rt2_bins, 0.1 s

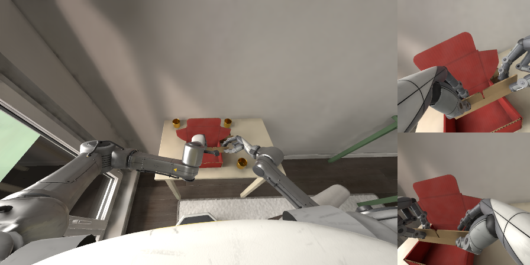R 486 -194 165, 12 75 -65, 99 -12 4, 15, tips 16 35 135, 25 66 136, 7 67 135, -11 46 65. L 493 -76 169, 8 -22 -97, -99 4 -9, 0, tips 17 -42 134, 25 -56 136, 7 -57 135, -11 -47 60. Base. Head -6 53. Camera 128 -9 799, 60 -6 -80, -10 -99 0

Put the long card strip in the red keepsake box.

0 128 128 128 128 128 128 219 128 128 128 128 128 128 128 128 128 128 127 129 128 128 128 128 128 128 255 128 128 128 128 128 128 128 128 128 128 128 128 128 128 128 128 128
